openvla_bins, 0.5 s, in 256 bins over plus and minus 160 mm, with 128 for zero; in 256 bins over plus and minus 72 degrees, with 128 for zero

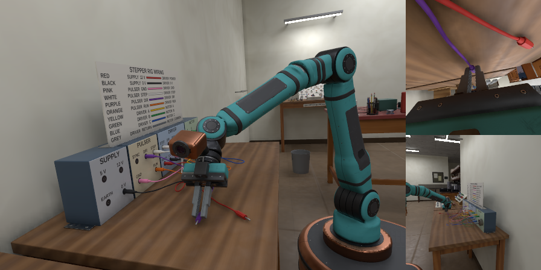R -7 184 576, -14 83 -54, 95 -3 -30, 10. Camera 310, -9 -98 -18

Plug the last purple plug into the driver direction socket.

114 58 181 139 179 134 0
